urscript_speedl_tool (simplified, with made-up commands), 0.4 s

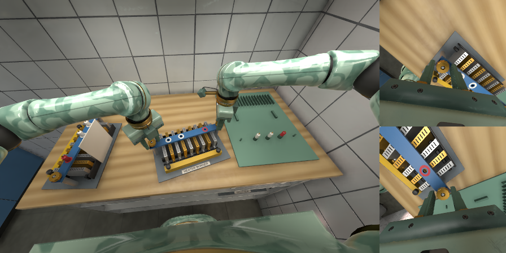R 121 409 330, 0 100 -1, 12 1 99, 37. L -141 408 239, 1 100 0, 71 0 71, 37. Base. Camera 516, 0 79 61, 100 0 0

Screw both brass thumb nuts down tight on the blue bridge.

right: speedl(in_tool([0.001, 0.000, 0.001, -0.01, 0.01, -2.09]), a=5)
right: rq_move(255)
left: speedl(in_tool([0.001, 0.000, 0.001, 0.01, 0.01, -2.10]), a=5)
left: rq_move(255)
set_base([0.000, 0.000, 0.000])
